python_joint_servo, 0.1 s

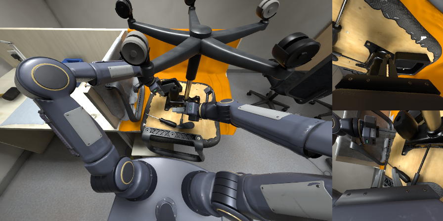R joints -69 9 -55 130 68 37 -55, 362 7 207, 28 79 -55, 35 -62 -70, 23. L joints 10 27 21 96 -7 45 -50, 520 110 149, 22 -44 -87, 87 49 -3, 4. Torso joints 395. Base. Head 9 54. Camera 44 11 649, 57 9 -81, 15 -99 0
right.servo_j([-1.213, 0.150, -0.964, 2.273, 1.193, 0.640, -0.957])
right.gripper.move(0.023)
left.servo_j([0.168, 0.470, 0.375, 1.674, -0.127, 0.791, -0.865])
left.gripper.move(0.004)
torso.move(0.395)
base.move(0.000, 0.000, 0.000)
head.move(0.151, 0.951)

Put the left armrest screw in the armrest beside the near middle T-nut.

right.servo_j([-1.213, 0.150, -0.964, 2.273, 1.193, 0.639, -0.957])
left.servo_j([0.218, 0.392, 0.362, 1.788, 0.044, 0.729, -0.674])
left.gripper.move(0.000)
head.move(0.149, 0.951)
